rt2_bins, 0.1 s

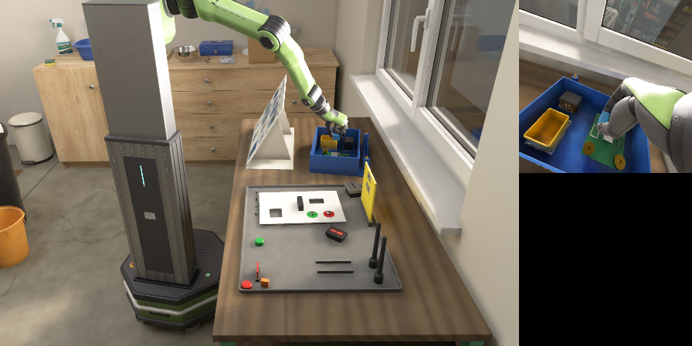R 145 -710 117, 26 0 -97, 0 -100 1, 12, tips 15 28 124, 15 64 125, 6 45 63, -10 43 55. Base. Camera -1429 -763 825, 85 20 -49, 22 -98 -2

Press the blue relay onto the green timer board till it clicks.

0 128 128 120 128 128 128 255 128 128 128 128 128 128 128 128 128 128 128 128 128 128 128
